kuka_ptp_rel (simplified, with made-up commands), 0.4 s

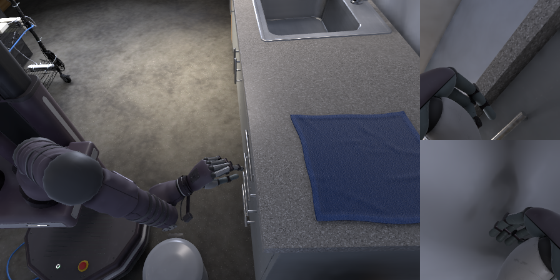R joints 3 -41 22 130 42 33 56, 376 -57 1156, 29 95 -9, 86 -30 -41, 114, tips 15 -24 137, 21 109 141, 4 109 141, -13 110 136, -28 111 118. L joints 41 40 -36 122 44 -97 2, 68 769 799, -31 91 -28, 0 -30 -96, 17, tips 15 -18 140, 15 -66 141, 7 -35 80, -9 -32 70, -22 -31 62. Torso joints 343. Camera 465 734 1489, -61 -6 -79, 0 100 -7

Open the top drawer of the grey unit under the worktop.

L: PTP_REL {A1 3.30, A2 2.08, A3 -0.60, A4 -5.71, A5 -1.85, A6 3.72, A7 0.03}
L: GRIP(11.7)
L: SET_thumb({thumb_x -0.1, thumb_y -3.5, thumb_z -0.4})
L: SET_index({index_x 0.6, index_y 3.0, index_z 0.0})
L: SET_middle({middle_x 0.0, middle_y 0.0, middle_z -0.1})
L: SET_ring({ring_x 0.0, ring_y -0.7, ring_z 0.0})
L: SET_little({little_x 0.0, little_y -0.2, little_z 0.5})
